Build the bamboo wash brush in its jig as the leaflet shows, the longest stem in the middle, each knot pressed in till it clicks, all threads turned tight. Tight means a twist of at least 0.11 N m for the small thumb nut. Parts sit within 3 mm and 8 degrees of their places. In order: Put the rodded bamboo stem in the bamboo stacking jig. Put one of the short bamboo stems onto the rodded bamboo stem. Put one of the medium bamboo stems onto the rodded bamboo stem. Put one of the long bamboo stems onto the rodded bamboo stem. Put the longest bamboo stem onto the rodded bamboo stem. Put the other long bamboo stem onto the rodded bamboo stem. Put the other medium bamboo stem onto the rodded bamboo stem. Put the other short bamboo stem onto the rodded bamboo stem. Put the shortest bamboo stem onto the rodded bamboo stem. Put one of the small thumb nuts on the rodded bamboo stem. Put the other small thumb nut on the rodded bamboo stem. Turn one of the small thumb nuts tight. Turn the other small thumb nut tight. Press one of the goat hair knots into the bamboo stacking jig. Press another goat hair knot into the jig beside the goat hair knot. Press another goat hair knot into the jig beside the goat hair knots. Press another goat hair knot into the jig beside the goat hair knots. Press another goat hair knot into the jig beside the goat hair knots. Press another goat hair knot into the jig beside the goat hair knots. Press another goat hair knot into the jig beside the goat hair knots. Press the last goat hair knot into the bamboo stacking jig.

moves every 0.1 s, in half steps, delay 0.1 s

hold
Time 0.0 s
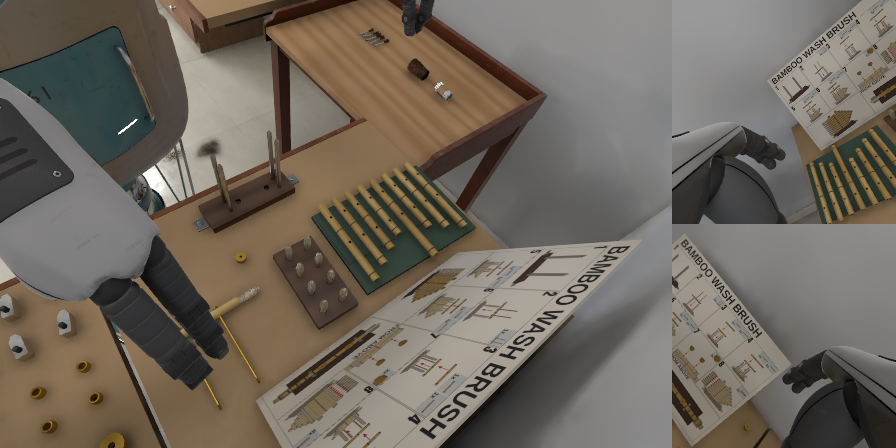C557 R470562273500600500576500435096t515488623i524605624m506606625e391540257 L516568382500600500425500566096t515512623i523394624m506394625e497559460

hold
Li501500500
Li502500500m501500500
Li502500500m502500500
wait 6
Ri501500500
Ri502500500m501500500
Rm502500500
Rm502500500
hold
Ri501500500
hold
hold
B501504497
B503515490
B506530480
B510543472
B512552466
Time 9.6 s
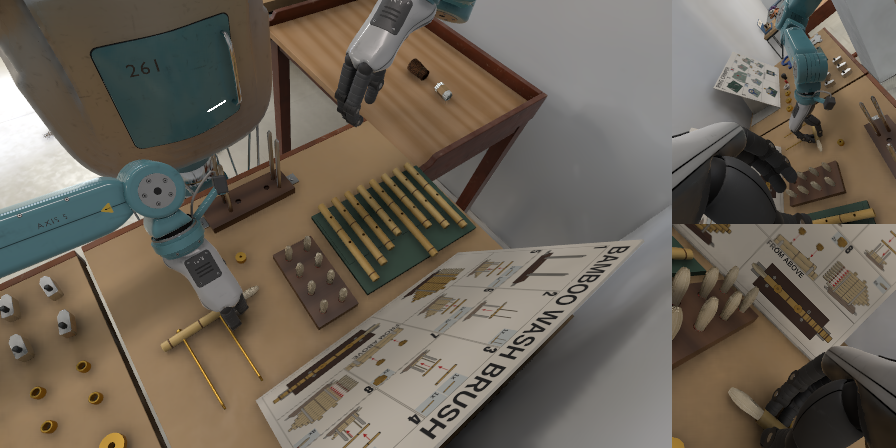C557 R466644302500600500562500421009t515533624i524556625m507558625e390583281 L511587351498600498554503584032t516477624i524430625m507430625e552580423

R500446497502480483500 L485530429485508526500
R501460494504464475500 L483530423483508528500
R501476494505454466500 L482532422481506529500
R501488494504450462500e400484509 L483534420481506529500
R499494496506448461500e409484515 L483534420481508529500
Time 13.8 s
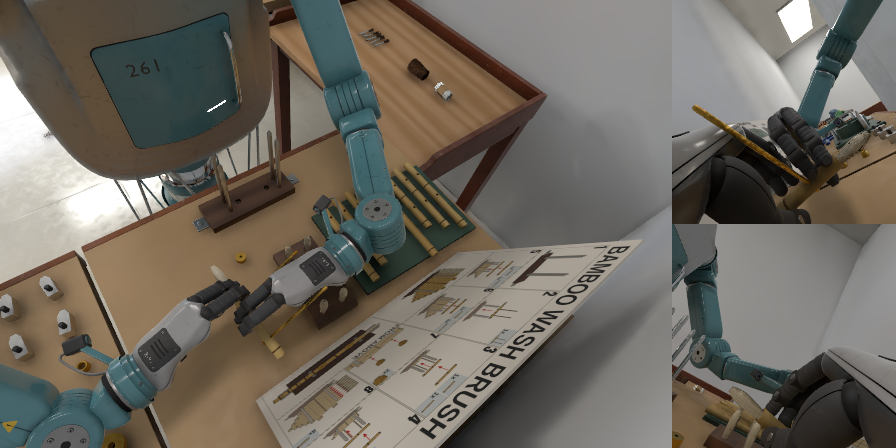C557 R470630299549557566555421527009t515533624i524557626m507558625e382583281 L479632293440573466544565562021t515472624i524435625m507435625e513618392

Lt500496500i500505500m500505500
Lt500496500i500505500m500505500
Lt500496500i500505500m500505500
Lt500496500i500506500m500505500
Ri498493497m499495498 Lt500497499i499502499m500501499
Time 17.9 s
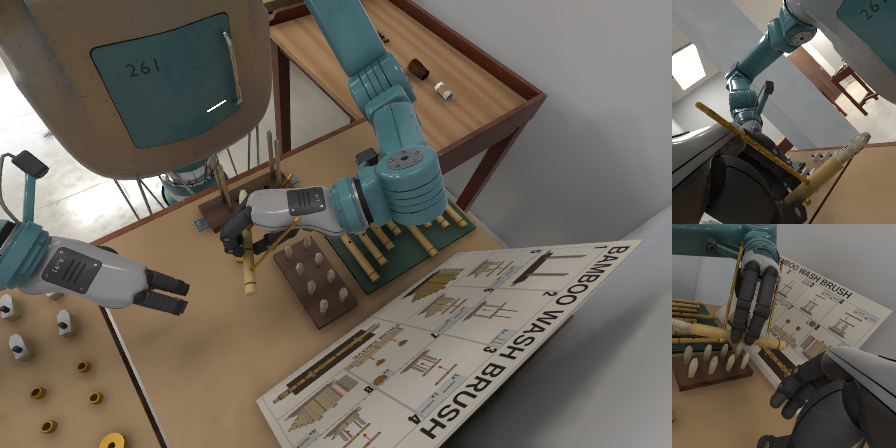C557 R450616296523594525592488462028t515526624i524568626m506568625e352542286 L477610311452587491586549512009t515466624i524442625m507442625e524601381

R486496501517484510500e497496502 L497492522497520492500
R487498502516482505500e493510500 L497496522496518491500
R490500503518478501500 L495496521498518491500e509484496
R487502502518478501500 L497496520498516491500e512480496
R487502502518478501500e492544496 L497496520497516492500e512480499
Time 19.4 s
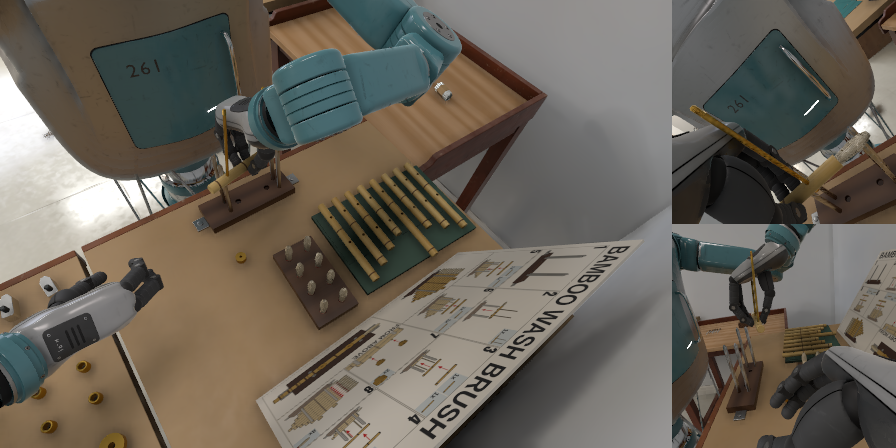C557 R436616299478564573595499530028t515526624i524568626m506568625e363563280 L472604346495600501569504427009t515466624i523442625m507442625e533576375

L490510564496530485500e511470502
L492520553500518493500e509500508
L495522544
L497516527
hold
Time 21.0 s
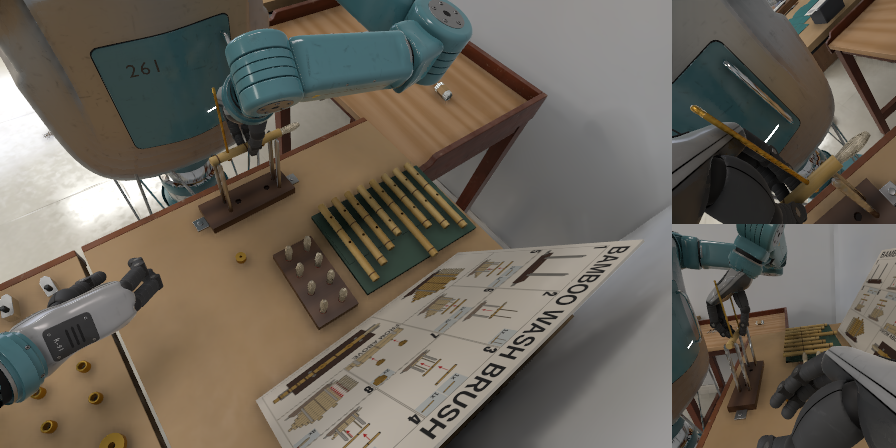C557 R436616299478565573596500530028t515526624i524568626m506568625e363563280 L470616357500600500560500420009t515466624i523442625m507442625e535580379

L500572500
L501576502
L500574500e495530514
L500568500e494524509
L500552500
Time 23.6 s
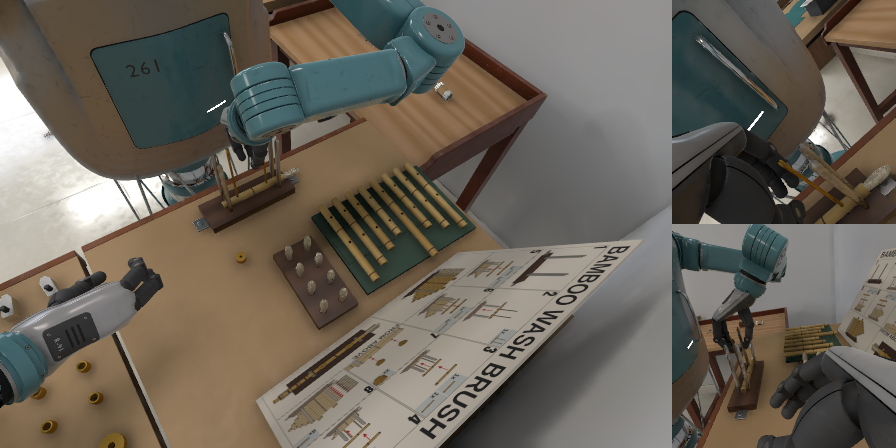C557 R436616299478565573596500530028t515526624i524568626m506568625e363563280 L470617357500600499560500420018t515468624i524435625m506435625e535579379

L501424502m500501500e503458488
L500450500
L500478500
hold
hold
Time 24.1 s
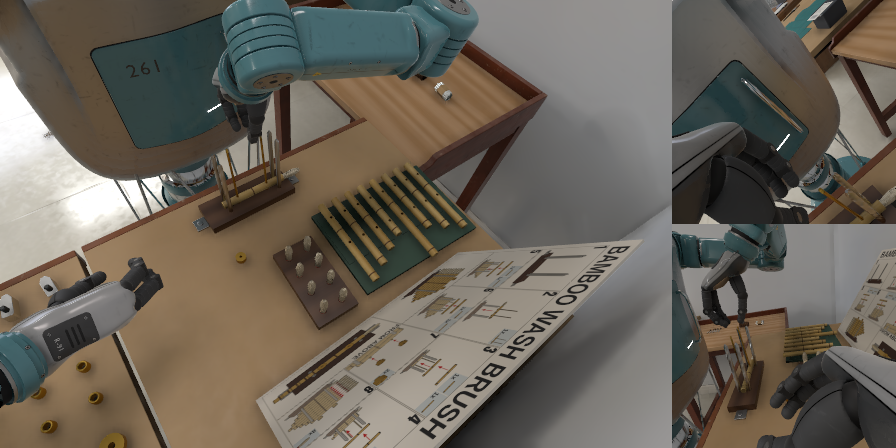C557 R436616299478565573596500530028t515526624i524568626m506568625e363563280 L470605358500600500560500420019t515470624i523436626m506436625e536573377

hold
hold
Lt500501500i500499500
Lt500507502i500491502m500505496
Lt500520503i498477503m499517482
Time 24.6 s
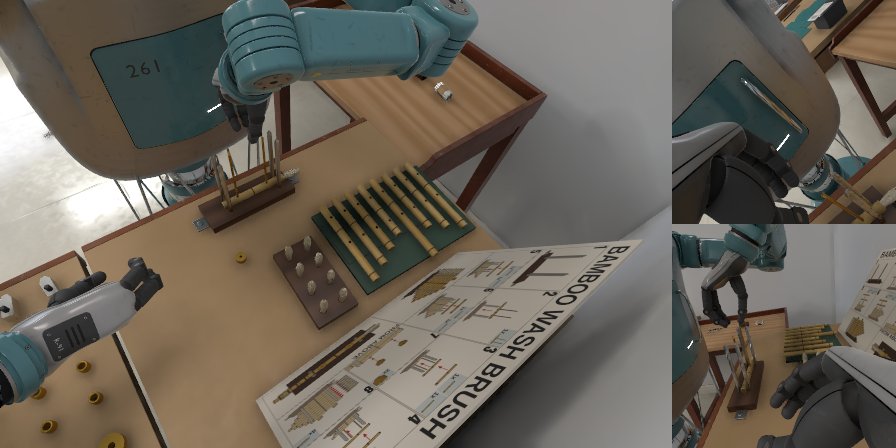C557 R436616299478565573596500530028t515526624i524568626m506568625e363563280 L470606358500600500560500420022t515472625i524433626m506437624e536573377

Lt500529501i495468500m499519466
Lt501529498i494473497m499513458
Lt501524496i495483496m500503474
Li496491497m501501489
Lt500507498m501500495
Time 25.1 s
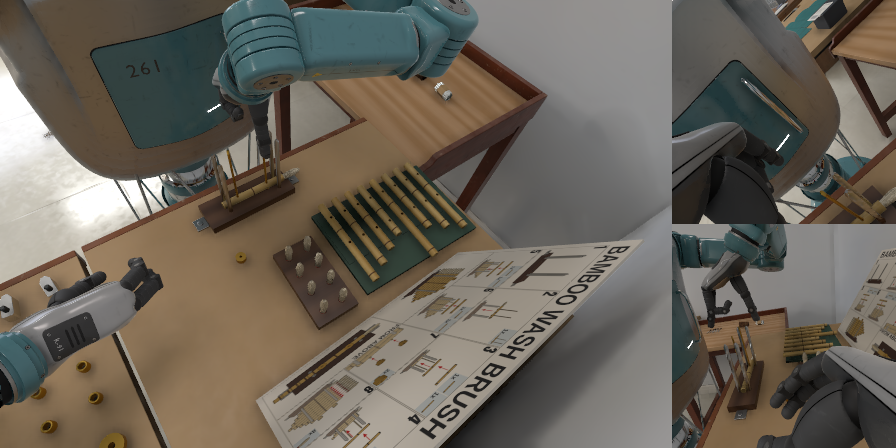C557 R436616299478565573596500530028t515526624i524568626m506568625e363563280 L470606358500600500560500420069t516510624i517396625m505456579e536573377

Lm501500495
hold
L507500500500496500500t500492501i500504501m500500499
L527502500500480500500t500486502i500509502
L553506501500460500500t500484501i500512501
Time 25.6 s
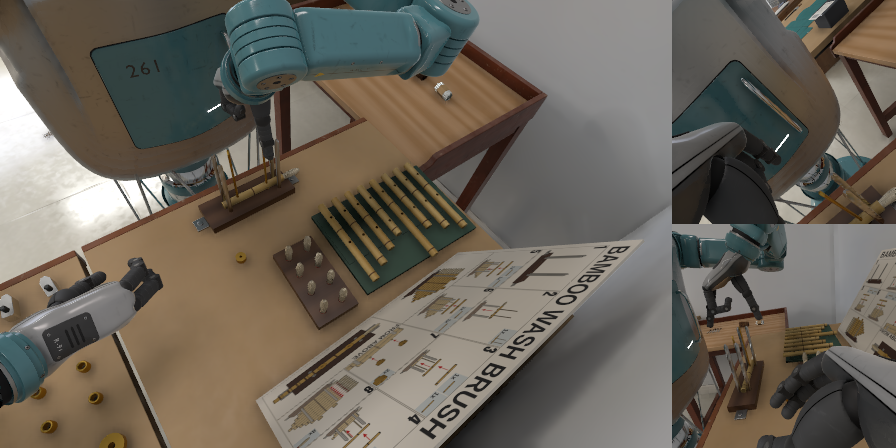C557 R436616299478565573596500530028t515526624i524568626m506568625e363563280 L472606358500600500565500424062t516505624i515400625m506456574e538573380

L582510504500436500500t500487500i500513500
L602514504500420500500t500489500i500511500
L610520503500420500500t500488500i500512500e557496637
L607526503500426500500t500486500i500512500e538494629
L596534501500438500500t500489500i500511500e522502611
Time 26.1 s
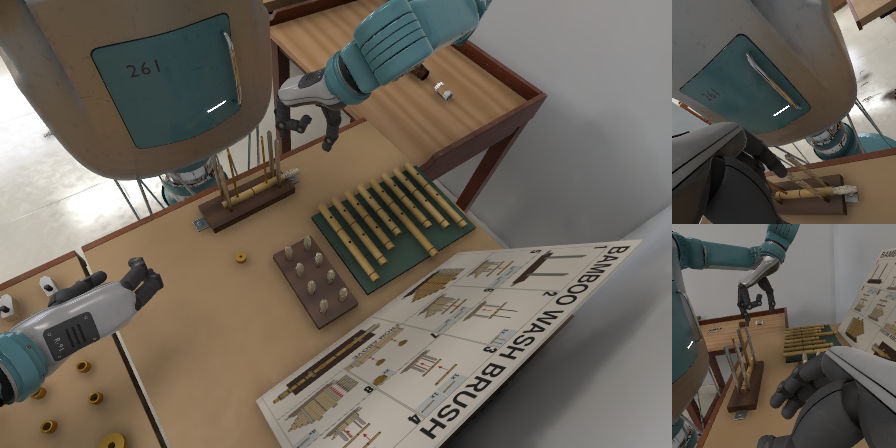C557 R436616299478565573596500530028t515526624i524568626m506568625e363563280 L498610359500600500598500481031t516484625i515420626m506456574e552574412

L587540503500448500500t500491500i500512500e510502587
L581544502500456500500t500492500i500512500
L578546502499458498500t500491500i500512500
L578548502499460498500t500497500i500506500
L578548502500460500500t500496500i500504500
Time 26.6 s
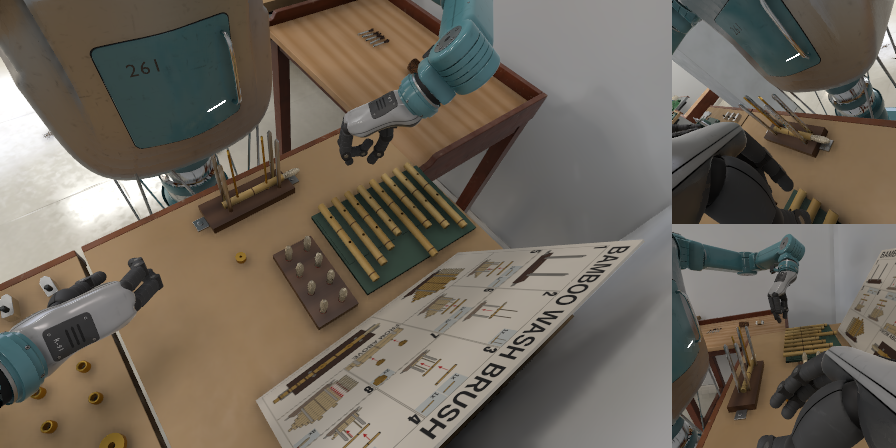C557 R436616299478565573596500530028t515526624i524568626m506568625e363563280 L520622360499600500597501524010t516471625i516437626m506456574e553575432

L578548502502460499500t500498499i500503499
L576546501500460497500t499500500i500502500
L568542502499464498500t500499500i500502500
L554532502499472498500t500494499i501506499m500500499
L528518501500486500500t500497500i500499500m500500501
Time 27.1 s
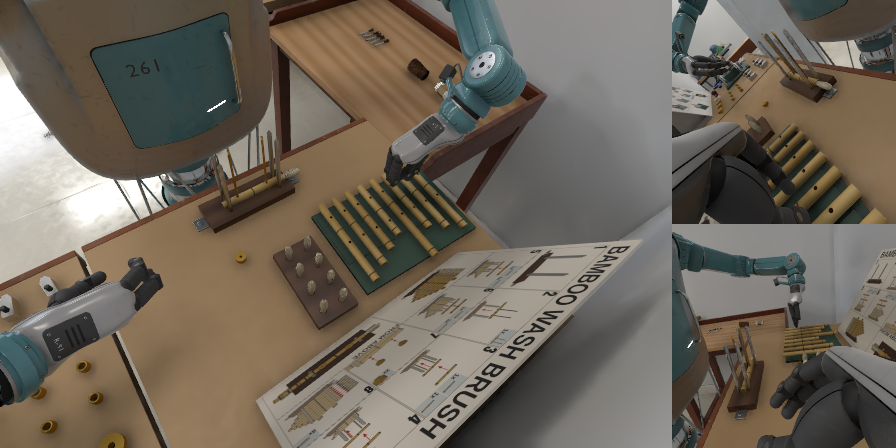C557 R436616299478565573596500530028t515526624i524568626m506568625e363563280 L539634361500600500584500554005t515469624i516441625m506456574e552576440

Lm500500501
hold
Lm500500499
Lm500500499
hold
L500504500
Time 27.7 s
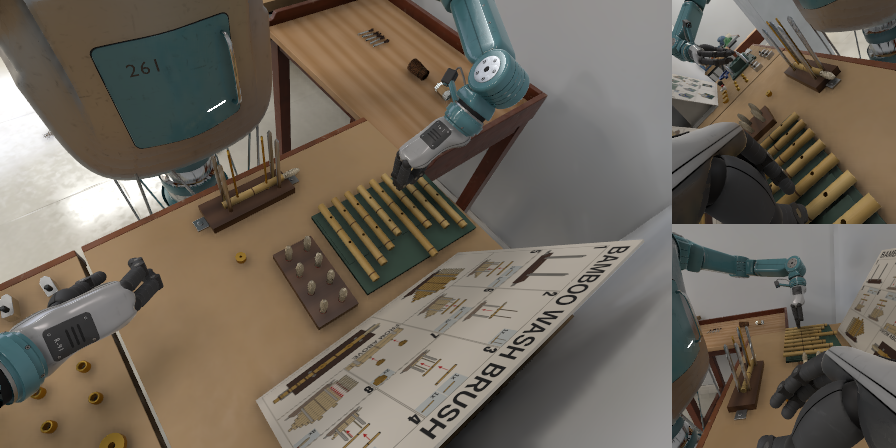C557 R436616299478565573596500530028t515526624i524568626m506568625e363563280 L540634361500600500583500556005t515467624i516439626m506456574e551576440

L502520499498500501500
L502534499
L500534500
L500526500
L498522501
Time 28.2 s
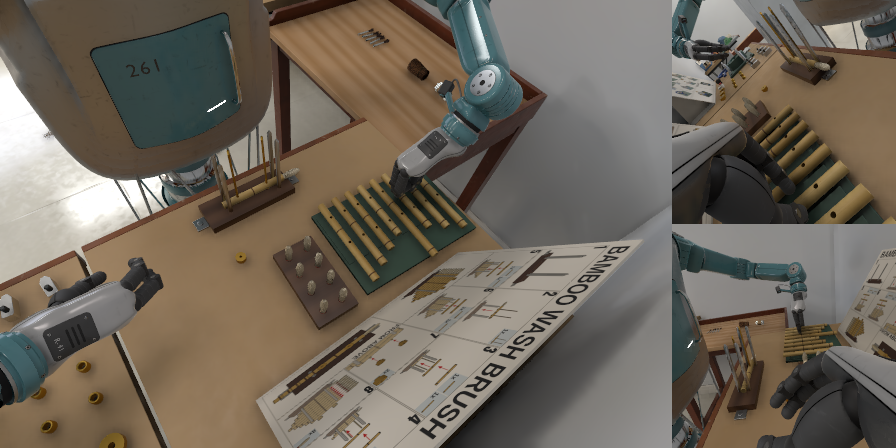C557 R436616299478565573596500530028t515526624i524568626m506568625e363563280 L540641360499600499583501556005t515467624i516439626m506456574e551579439

L500518500
L500510500498500501500
hold
hold
R502500499 L500502500e503492498
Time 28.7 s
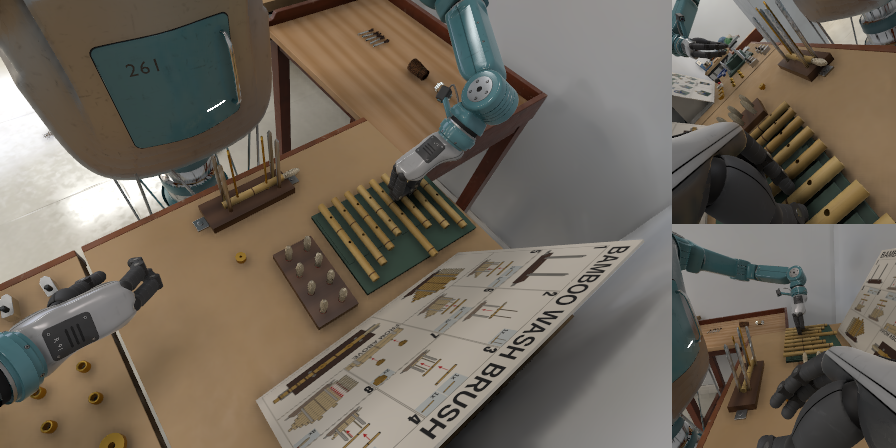C557 R436616299478565573596500530028t515526624i524568626m506568625e363563280 L540643360499600499583502556005t516467624i516439626m506456574e551580439

L500498500t499497500i500503500e503492500
Lt499495500i500505500
L500498500i500506500
Lt500497499i500503499
L498500504t501497498i501504498m500500498
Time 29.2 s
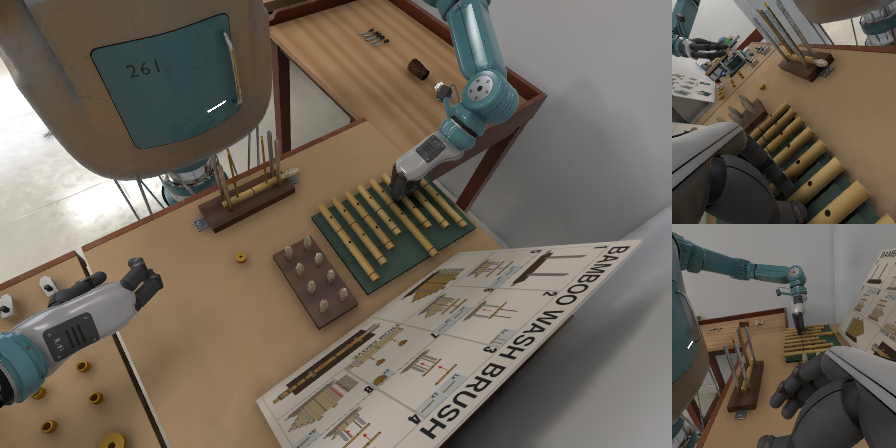C557 R437616299478565573596500530028t515526624i524568626m506568625e363563280 L540642360499600499583502556002t515466625i516441626m506456574e551579439

L487500522i501503498m500500497
L473500540t501496499m500500497
L467500549m500500497
L469500545t500498500i500501500m500500499
L481500529t500499500m500500501
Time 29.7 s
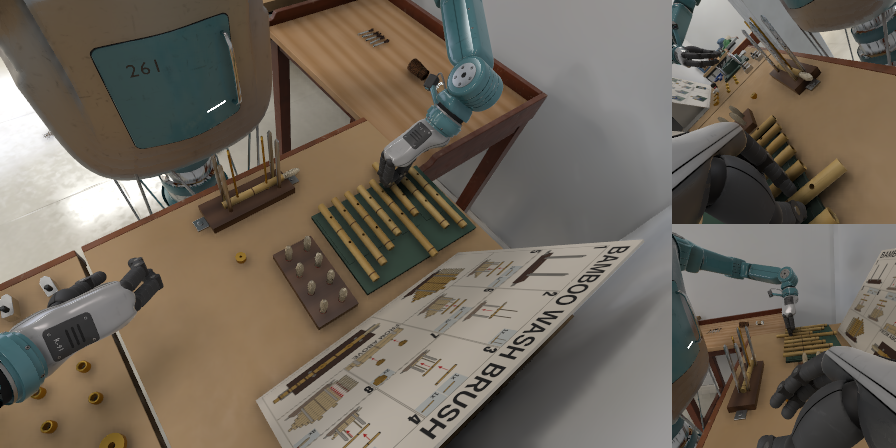C557 R437616299478565573596500530028t515526624i524568626m506568625e363563280 L534642370499600499583502556001t515465624i516442625m506456570e549575449

Lt500501500i500499500
Lt500502500
Li500499500
hold
L500502500
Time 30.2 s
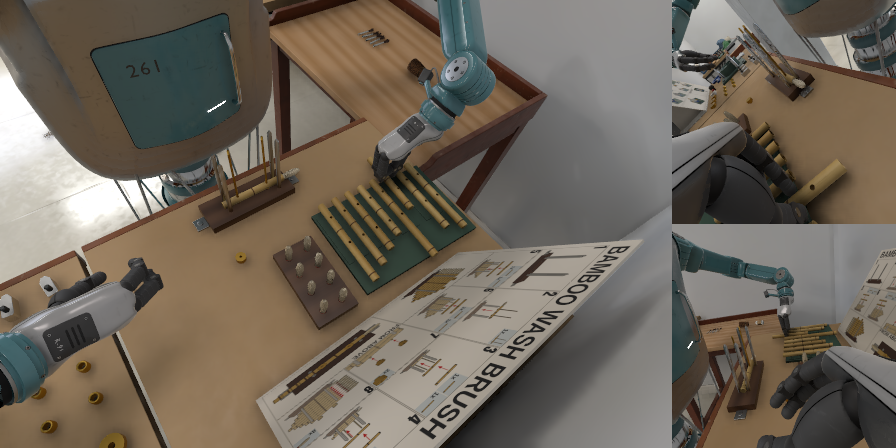C557 R437616299478565573596500530028t515526624i524568626m506568625e363563280 L533642371499600499583502556003t515467624i516441625m506456572e549575450

L500506500i500499500
L500510500t500501500i499498500m500500501
L500508500
hold
hold
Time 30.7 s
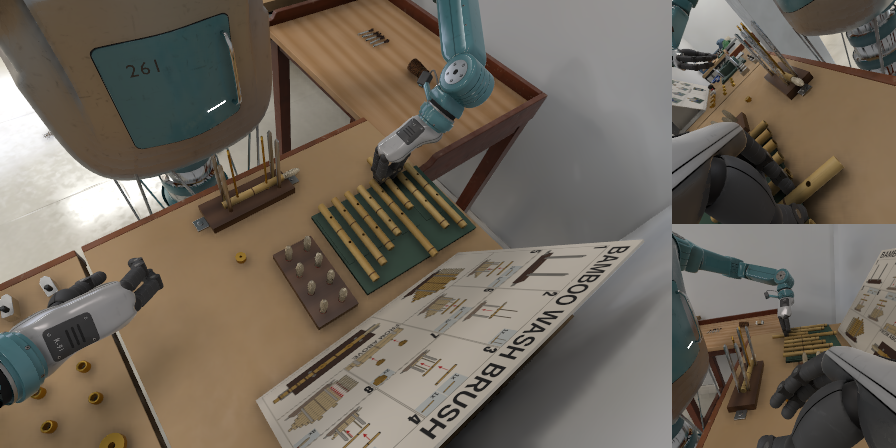C557 R436616299478565573596500530028t515526624i524568626m506568625e363563280 L533643371499600499583502556005t515468624i515439625m506456573e549575450

hold
Lt500495500i500504500m500500502
hold
Lt500497500i500499500
Lt501495498i501506498m500500499
Lt501489496i502512496m500500497
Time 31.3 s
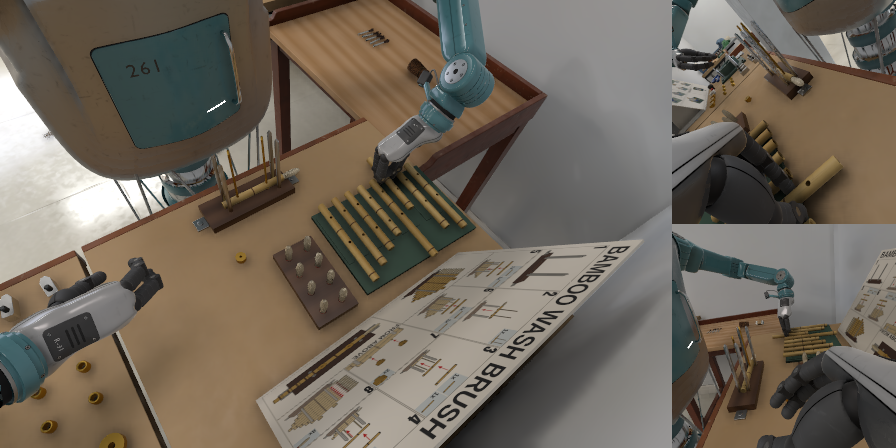C557 R437616299478565573596500530028t515526624i524568626m506568625e363563280 L533643371499600499583502556003t515466625i516439626m506456574e549575450

Lt502485494i503516494
L494486499500502500500t501485495m500500497
L486458498500508500500m500500497
L474432495500518500500m500500497
L456420491500532500500m500500497
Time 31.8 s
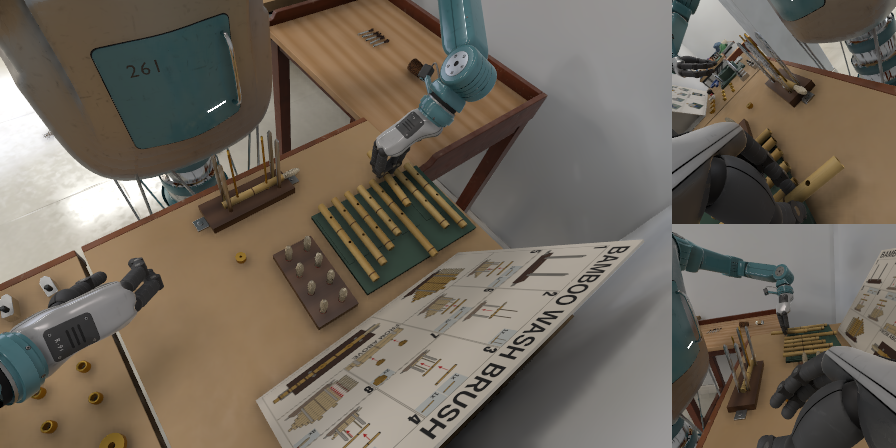C557 R437616299478565573596500530028t515526624i524568626m506568625e363563280 L530635370499600499587502550001t515465624i516441625m506456569e550574449

L434420484500548500500
L411428481501566502500t502485495m500500497e516506418
L397436479501578502500e514508388
L393442477502582499500m500500497e505510366
L391444477502582499500e492506352
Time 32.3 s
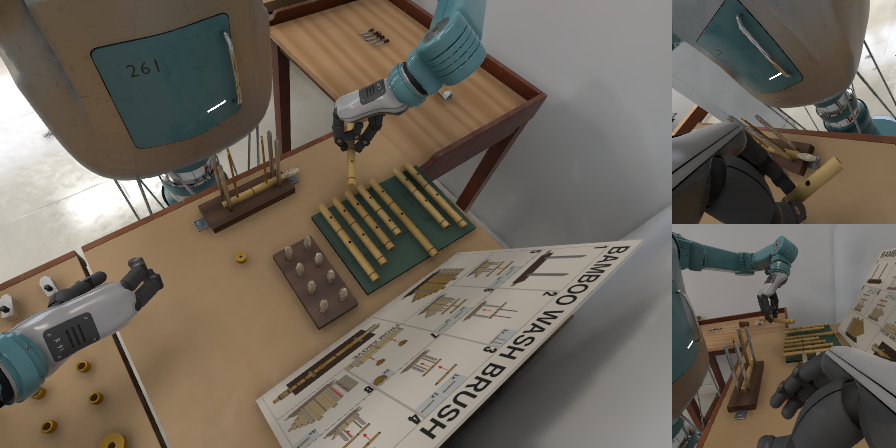C557 R437616299478565573596500530028t515526624i524568626m506568625e363563280 L507617365499600500600501491001t515465624i516441625m507456565e553575426

L391444477501584502500m500499497e476498343
L396448477501578502500
L404458482501570502500
L418472484500556500500
L435490486500538500500
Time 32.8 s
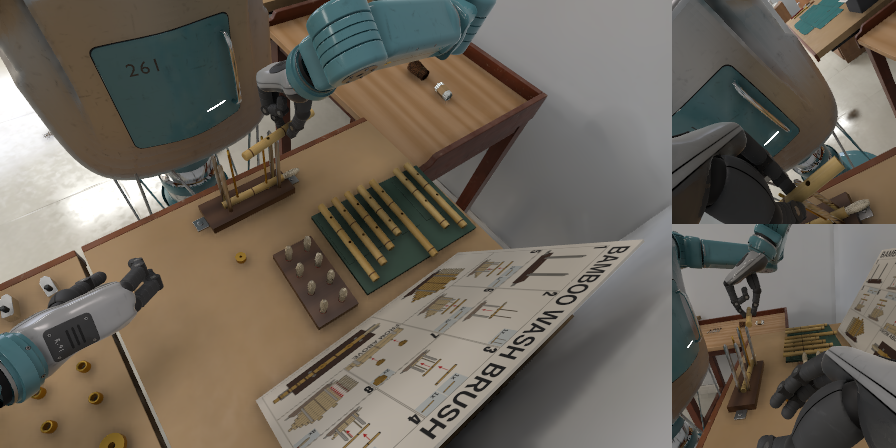C557 R436616299478564573596500530028t515526624i524568626m506568625e363563280 L480604359499600501572501431002t515465624i516441625m507455562e543573388

L447504489500524500500
L453512490501518502500
L465512493501514502500
L483506498498506501500
hold
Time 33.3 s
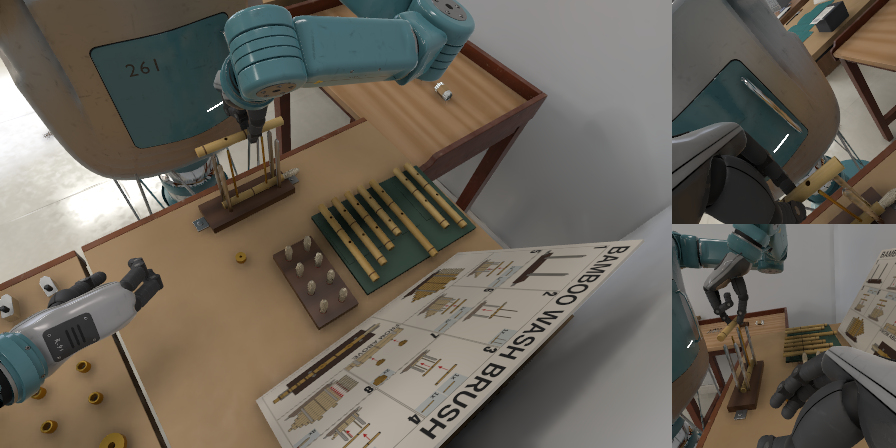C557 R437616299478565573596500530028t515526624i524568626m506568625e363563280 L470606357499600501560502420002t515465624i516441625m507455562e535575377

hold
hold
L500502500493496498500
L498504501485490494500
L500506503485490494500
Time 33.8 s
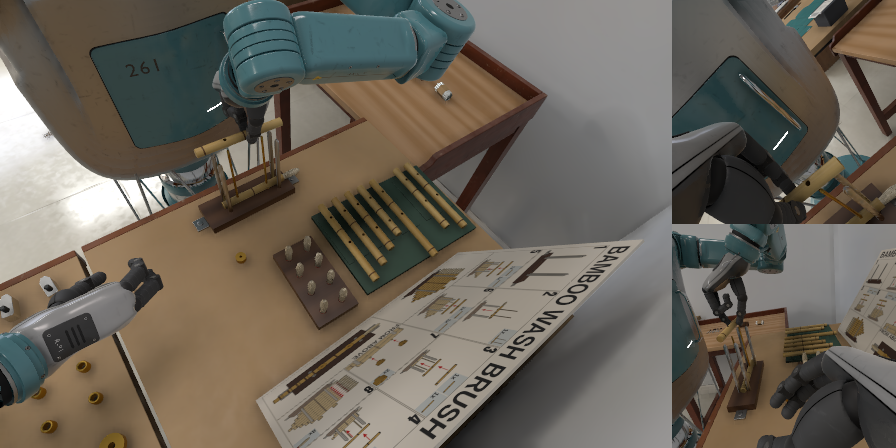C557 R437616299478565573596500530028t515526624i524568626m506568625e363563280 L470607357501600496563496422002t515465624i516441625m507455562e536574378

L500508503489492496500e512490509
L500506500493496498500
Lt503485495
hold
hold
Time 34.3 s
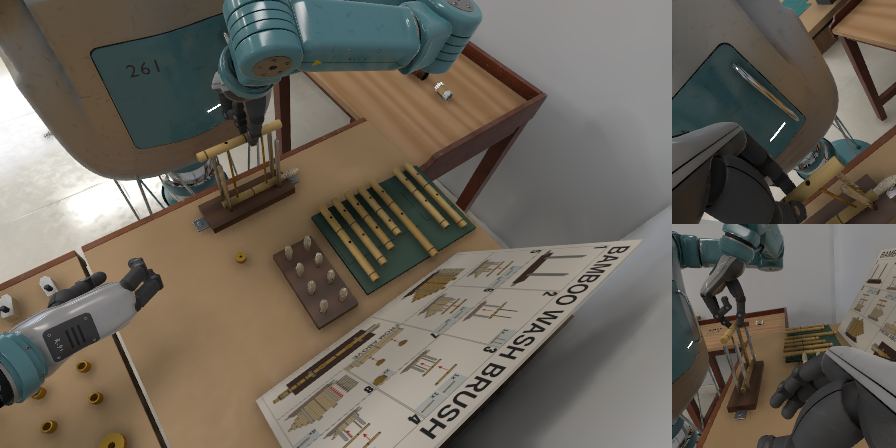C557 R437616299478565573596500530028t515526624i524568626m506568625e363563280 L470608357504599491565490425002t516465624i516441625m507455562e537573379

L500502500501500502500
L500504500
L500506500503500500500
L500506500
L500506500
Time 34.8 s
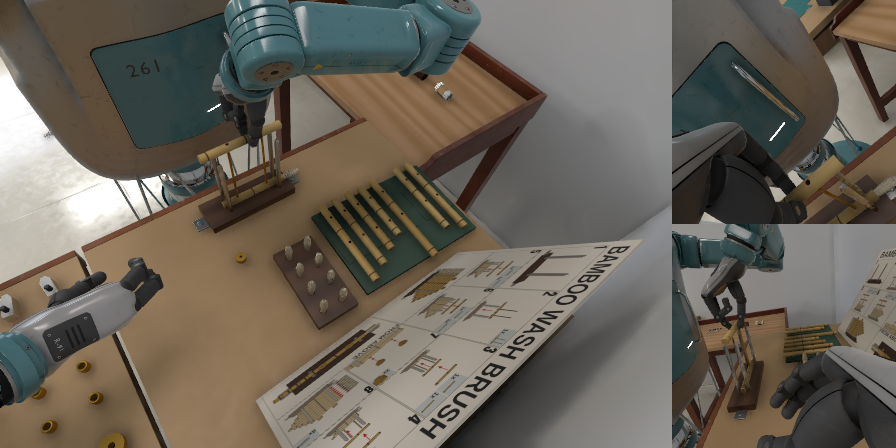C557 R437616299478565573596500530028t515526624i524568626m506568625e363563280 L470609357504600492565492425002t516465624i516441625m507455562e537574379

L500506500
L500508500
L500508500
hold
L500502500
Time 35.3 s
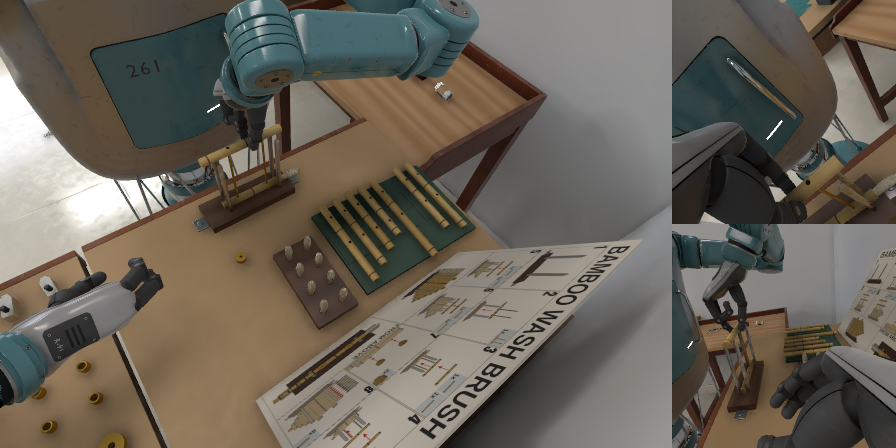C557 R437616299478565573596500530028t515526624i524568626m506568625e363563280 L470611357504600492565492425002t516465624i516441625m507455562e537575380

hold
hold
L500516500
L500534500
L500558500
L500574500
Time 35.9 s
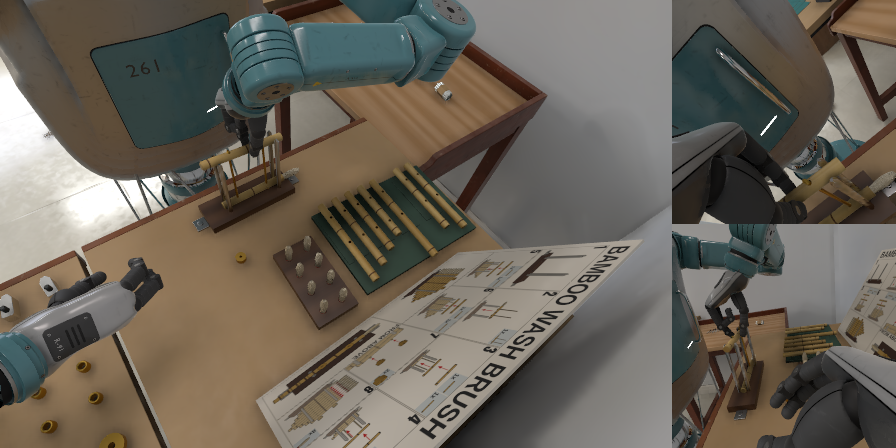C557 R437616299478565573596500530028t515526624i524568626m506568625e363563280 L470618357504600492565492425002t516465624i517442625m507455562e537579381

L501582502
L501582502
L500570500
L500552500
L500528500
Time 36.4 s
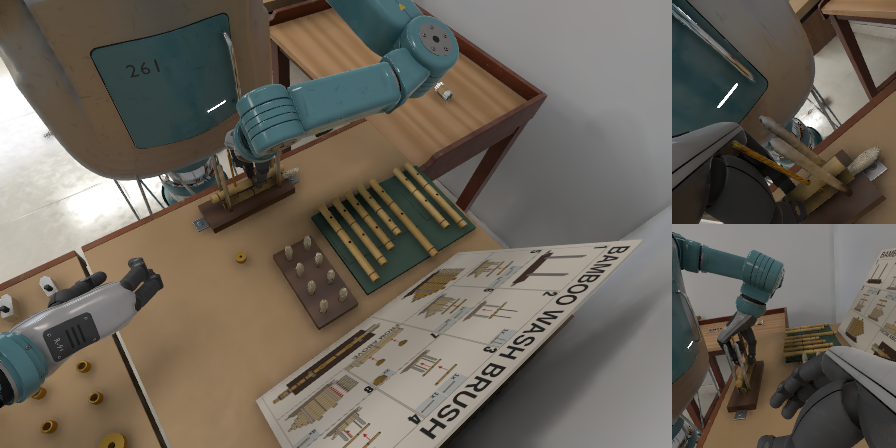C557 R437616299478565573596500530028t515526624i524568626m506568625e363563280 L470637357504600492565492425002t516465624i517442625m507455562e535589385

hold
hold
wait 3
L499498498
hold
hold
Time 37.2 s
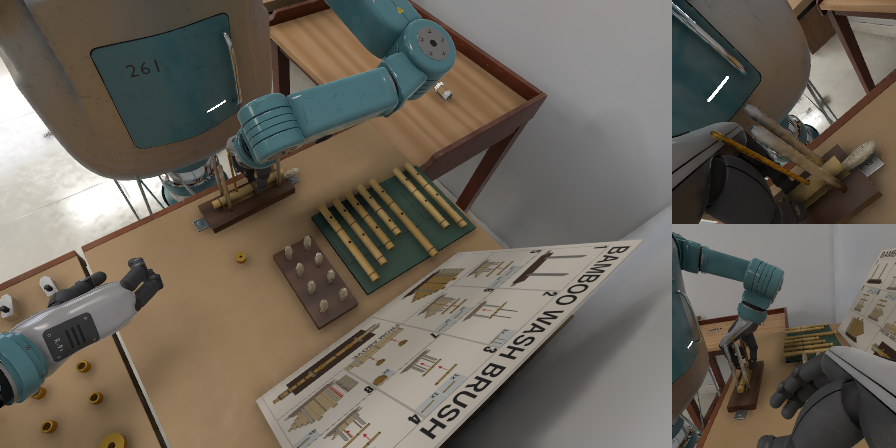C557 R437616299478565573596500530028t515526624i524568626m506568625e363563280 L470638357504600492565492425002t516465624i517442625m507455562e535590385

hold
Lt502492498i501507498
Lt501500500i500501500
Lt500501500i500499500
Lt500502500i500499500
Lt500502500i500498500
Lt500502500i500498500
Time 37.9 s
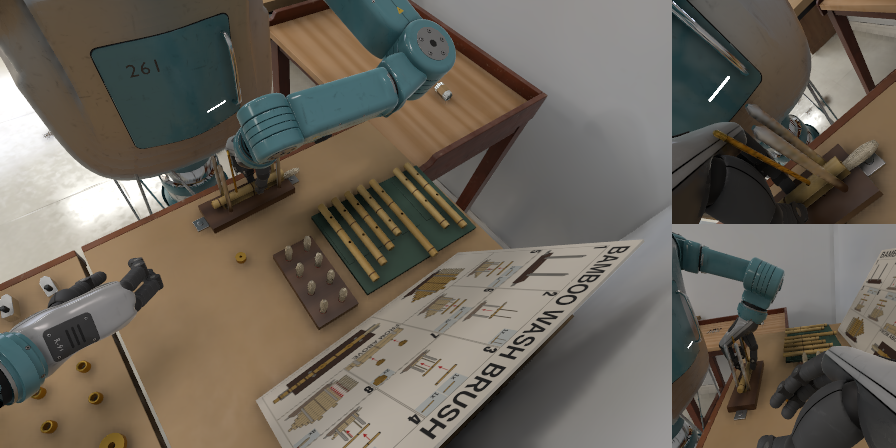C557 R437616299478565573596500530028t515526624i524568626m506568625e363563280 L470638357504600492565492425005t516468624i517439625m507455562e535590385

Lt500504500i499496500m500501504
Li499496500
Lt500503500m500501507
Lm500500504
L500484500t500502500i500498500
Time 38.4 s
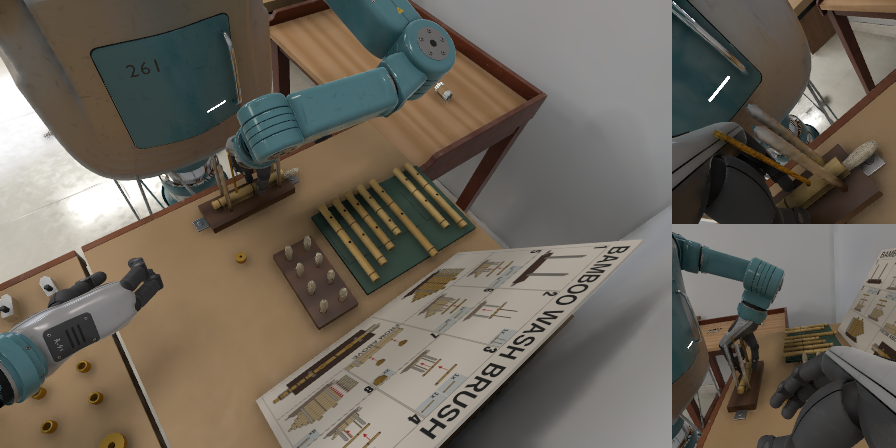C557 R437616299478565573596500530028t515526624i524568626m506568625e363563280 L470638357504600492565492425011t515472624i516434625m507456568e535590385

L500452500m500500502e507472490
L500422500e509456486
L500404500m500500502e507450482
L503398500m500500502e508448484
L510400500501494502500m500500502e511448492
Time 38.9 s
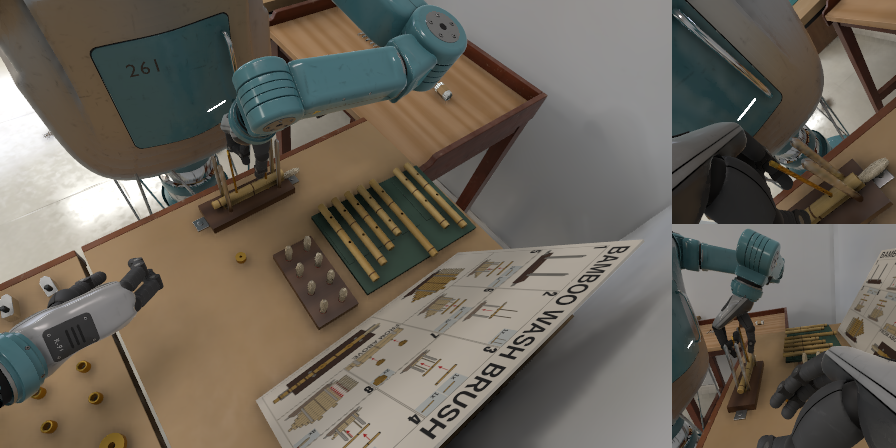C557 R437616299478565573596500530028t515526624i524568626m506568625e363563280 L470620357504600492565491425014t515473624i516433625m507456571e537579381

L537424503501474502500t500495500i500505500m500500503
L578466504502446503500
L609500509504428505500i500505500
L620516511504420505500i500503499m499500500
L614522510502426503500t500494498i500507498m500500498
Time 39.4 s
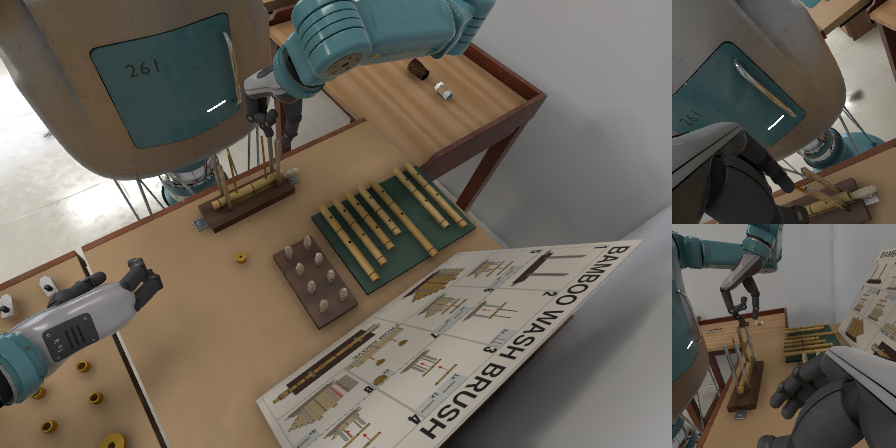C557 R437616299478565573596500530028t515526624i524568626m506568625e363563280 L488609359503600495591495458007t516469624i516438626m507456574e550575405

L600526508502440503500t499500500i500501500m500501500
L589530506501452502500t500497499i500504499m500500499
L584536505501458502500t501493498i501507498m500500497e506494575
L579540506501462502500t500501501i500497501m500500501
L578540507501464502500m500500502
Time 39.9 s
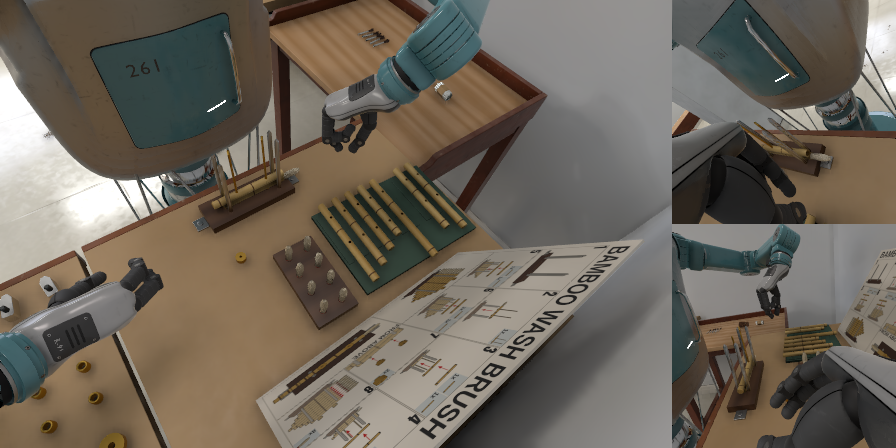C557 R437616299478565573596500530028t515526624i524568626m506568625e363563280 L513617361502600498600498507000t516463622i517445623m506456572e553574430

L579540506500464500500
L579542506500466500500
L578542507501466502500t500501500
L578542507501464502500
L574538505500466500500
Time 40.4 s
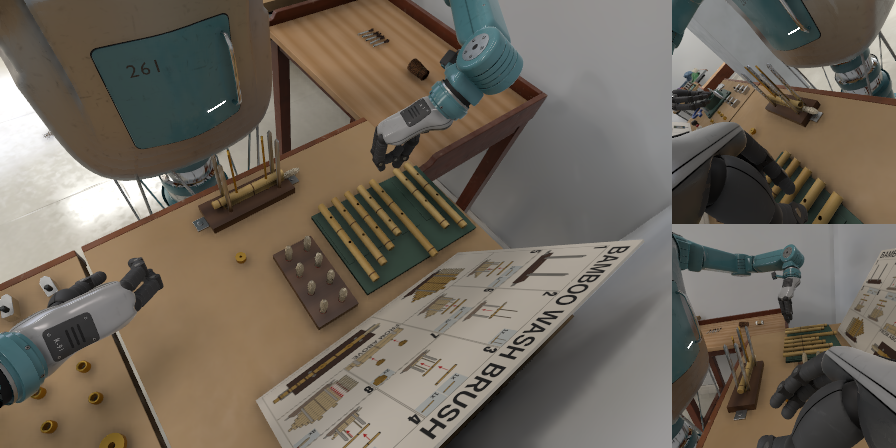C557 R437616299478565573596500530028t515526624i524568626m506568625e363563280 L534628363500600500592500539005t515467624i516439626m506456574e552575441

L564534505500470500500
L545524504500480500500
L521510502
hold
hold
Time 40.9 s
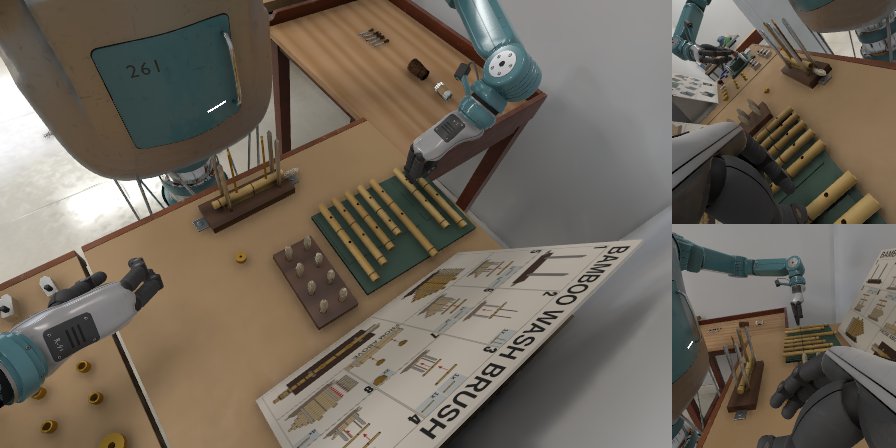C557 R437616299478565573596500530028t515526624i524568626m506568625e363563280 L546634365500600500583500556005t515468624i516439626m506456574e551576443

L500520500498498501500
L500540500
L500542500500500503500
L500530500e500504493
L500516500
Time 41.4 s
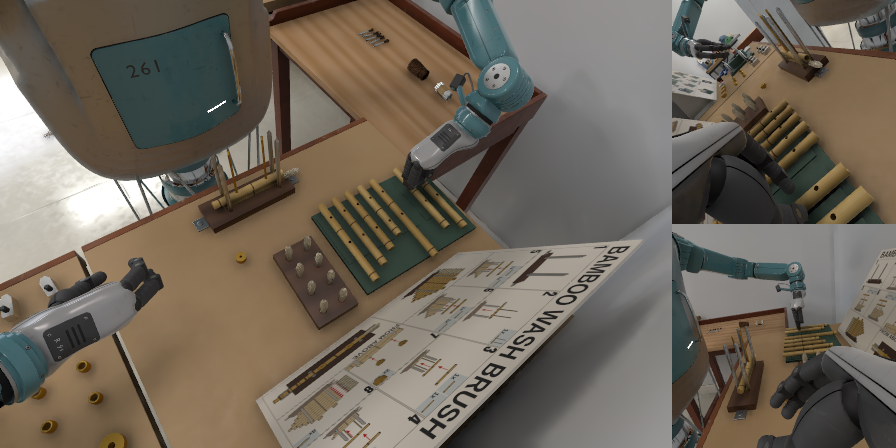C557 R437616299478565573596500530028t515526624i524568626m506568625e363563280 L546641365498600499583502556005t515468624i516439626m506456574e551578442

hold
hold
Lt500497500i500503500
Lt500495500i500505500
Lt500495500i500506500
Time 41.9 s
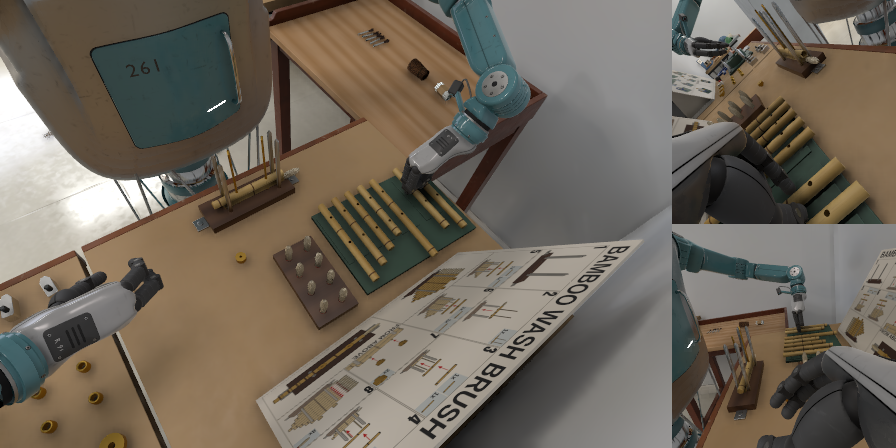C557 R437616299478565573596500530028t515526624i524568626m506568625e363563280 L546642365498600499583502556003t515466625i516440626m506456574e551578442

Lt500498499i500503499
L498500504t500497498i500504498m500500498
L485502521m500500497
L471502541t501495499i501504499m500500497
L465500551t501496500m500500497
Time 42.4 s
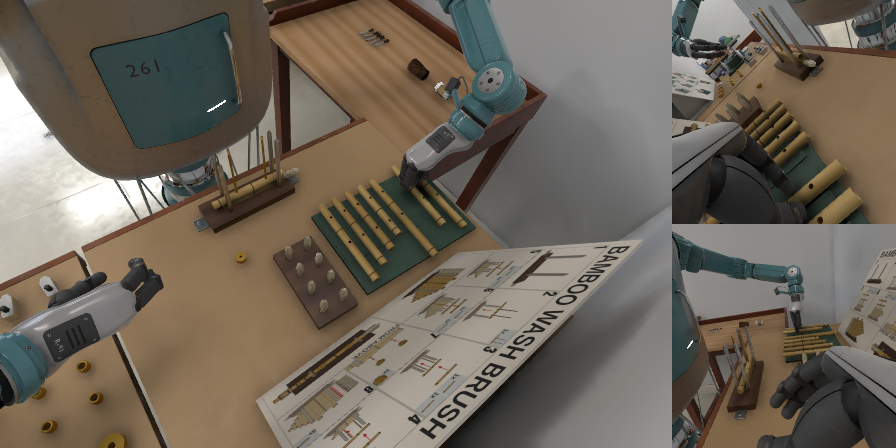C557 R437616299478564573596500530028t515526624i524568626m506568625e363563280 L543642369499600499583501556001t515465624i516442625m506456572e550576446

L469500545i500503500
L481502529t500499500i500501500m500500501
Lt500501499i500500499
Lt500502499i500499499
Lt500502499i500498499
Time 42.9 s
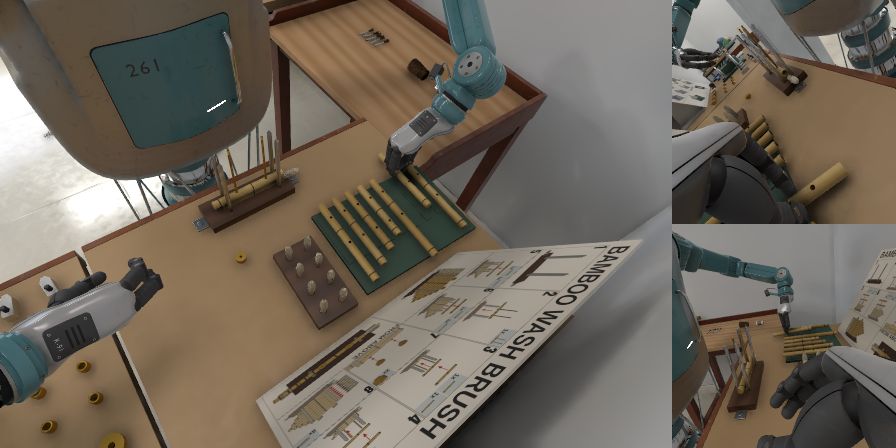C557 R437616299478565573596500530028t515526624i524568626m506568625e363563280 L539642375499600499583502556003t515466624i516441625m506456572e548574452

Li500498500
Lt500501500
L500506500i499498500m500500501
L502510499
Lm500500502
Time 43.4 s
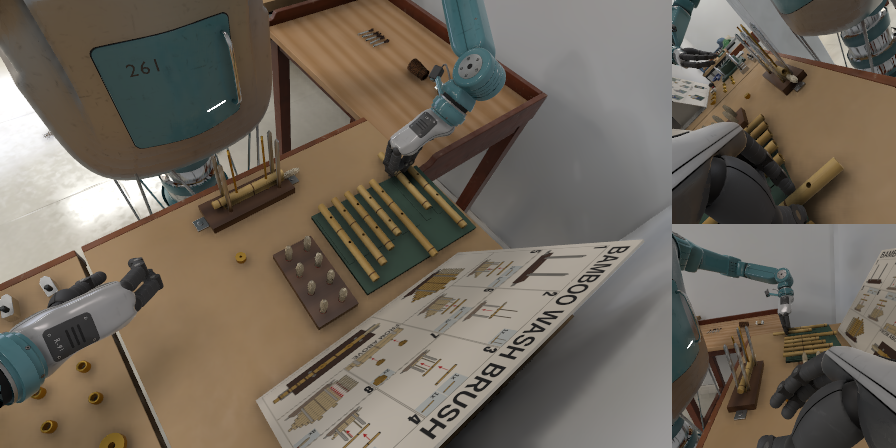C557 R437616299478565573596500530028t515526624i524568626m506568625e363563280 L539644375498600499583502556005t515468624i515439625m506456573e549574452

L500502500i500499500
Lt500499500i500502500m500501499
Lm500501497
Lt501497500i501503500m500500497
Lt501491498i501508497m500500497
Lt502486496i502513495m500500497
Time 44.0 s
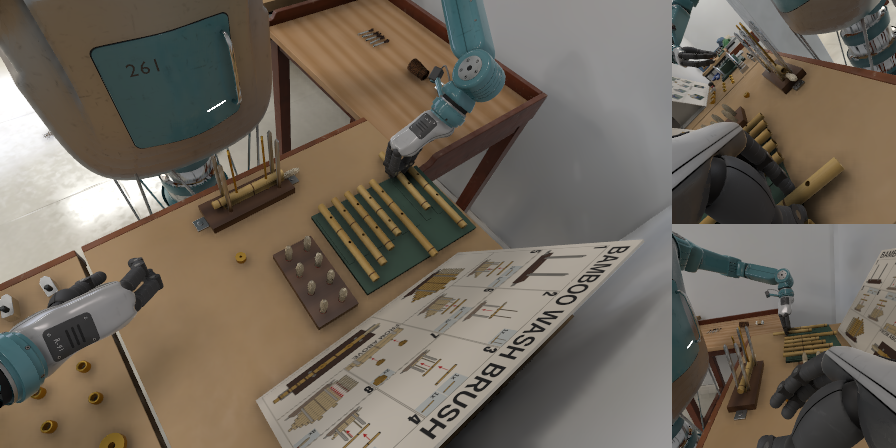C557 R437616299478565573596500530028t515526624i524568626m506568625e363563280 L539644375499600499583501556004t515467624i516441625m507456571e549574452

Lm500500497
L497496500t502486495m500500497
L490470497500506500500m500500497
L481438494500514500500t501487496m500500497
L460420490500526500500m500500497
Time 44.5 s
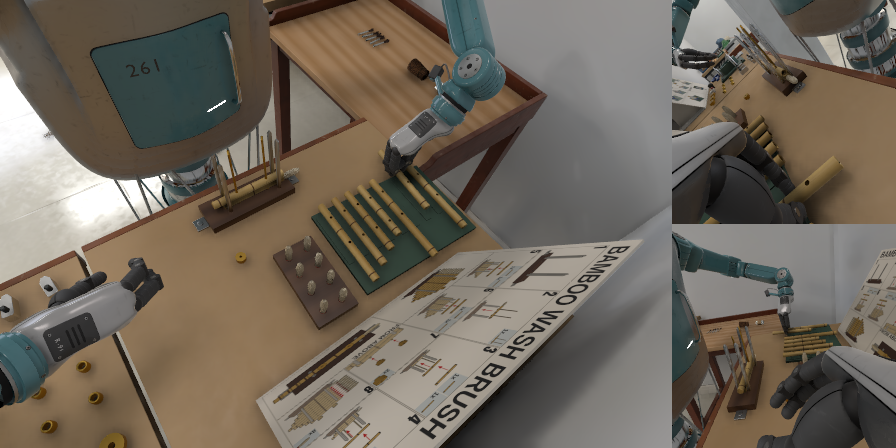C557 R437616299478565573596500530028t515526624i524568626m506568625e363563280 L538639375499600499584501554001t515465623i516442624m507456566e549573452

L436418485500542500500
L411426477500560500500m500499498
L393436473501572502500e518516404
L386444470501576502500e515516382
L386446470500578500500e505514362
